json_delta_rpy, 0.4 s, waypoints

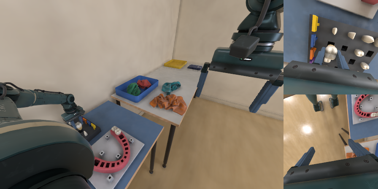R 417 6 493, 0 0 -100, 0 100 0, 110. L 258 690 105, 0 0 -100, -100 -6 0, 35. Base. Camera 103 52 646, 70 49 -52, 58 -82 0

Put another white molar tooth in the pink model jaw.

{"right": {"position": {"x": 0.1, "y": 0.0, "z": -0.7}}, "left": {"position": {"x": 1.0, "y": -36.0, "z": 40.0}, "rotation": {"roll": 0.2, "pitch": 0.3, "yaw": -0.5}, "grip": 0.29}, "base": {"forward": 0.1, "left": -0.1, "turn_left": 0.0}}
